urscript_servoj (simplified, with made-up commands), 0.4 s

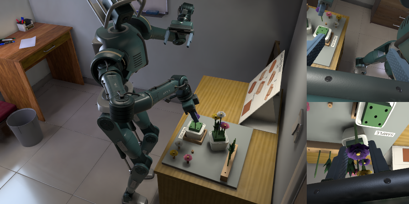R joints 104 65 -109 127 73 -68 54, 432 -242 197, 36 7 -93, -19 98 0, 37. L joints 56 36 -21 127 -65 88 -15, 306 66 409, -16 -83 -54, -98 18 1, 110. Torso joints 454. Base. Camera 480 -1176 1026, -20 76 -62, 98 20 -6
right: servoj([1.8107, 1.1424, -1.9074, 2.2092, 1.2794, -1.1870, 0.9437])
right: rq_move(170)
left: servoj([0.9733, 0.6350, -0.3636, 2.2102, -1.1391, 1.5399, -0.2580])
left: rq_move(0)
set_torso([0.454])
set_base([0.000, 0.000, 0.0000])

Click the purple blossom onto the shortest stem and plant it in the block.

right: servoj([1.7969, 1.0790, -1.9265, 2.2920, 1.2302, -1.1757, 1.0236])
right: rq_move(191)
left: servoj([0.9786, 0.6344, -0.3634, 2.2084, -1.1372, 1.5414, -0.2539])
set_torso([0.452])
